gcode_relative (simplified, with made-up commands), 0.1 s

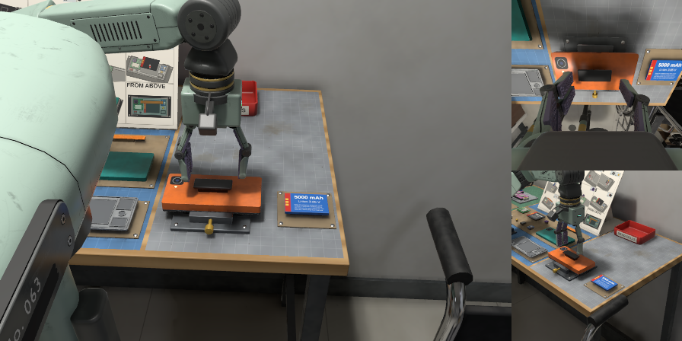R 488 -236 88, -1 0 -100, -4 -100 0, 77. Base. Camera -126 -280 559, 79 -3 -61, -2 -100 3

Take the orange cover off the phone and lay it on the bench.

G91 G1 X0.5 Y0.3 Z-0.4
